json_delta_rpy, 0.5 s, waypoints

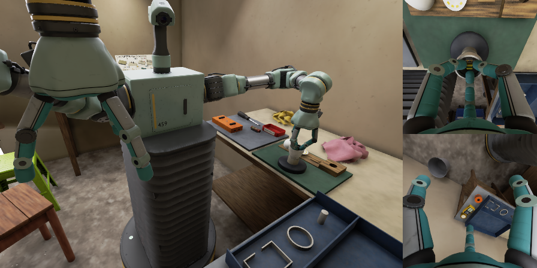R 443 -276 334, 0 0 -100, 0 100 0, 142, tips 0 -82 147, 71 41 147, -71 41 147. L 378 404 109, 0 2 -100, 87 50 1, 15, tips 0 15 146, 14 -8 146, -13 -8 146. Base. Camera 715 -288 489, -74 50 -46, 55 83 3

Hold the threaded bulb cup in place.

{"right": {"rotation": {"roll": 0.1, "pitch": -0.1, "yaw": 0.0}}, "left": {"position": {"x": -0.5, "y": 0.5, "z": 4.0}, "grip": 0.21, "thumb": {"thumb_x": 0.0, "thumb_y": 6.5, "thumb_z": 0.7}, "index": {"index_x": 7.9, "index_y": -4.3, "index_z": 1.6}, "middle": {"middle_x": -5.2, "middle_y": -3.2, "middle_z": -0.2}}, "base": {"forward": 0.1, "left": 0.0, "turn_left": 0.0}}
